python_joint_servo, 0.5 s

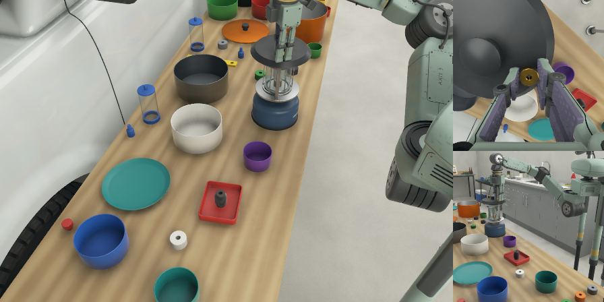R joints 63 119 -75 86 -61 105 144, 708 -107 277, 0 0 -100, -92 39 0, 23. Torso joints 615. Base. Camera 108 636 847, 52 -47 -71, -67 -74 -1
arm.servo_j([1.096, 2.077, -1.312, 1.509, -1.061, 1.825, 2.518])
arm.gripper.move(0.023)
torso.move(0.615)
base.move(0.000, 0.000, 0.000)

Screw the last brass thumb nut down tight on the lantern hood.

arm.servo_j([1.069, 2.014, -1.253, 1.505, -1.126, 1.890, 2.048])
arm.gripper.move(0.034)
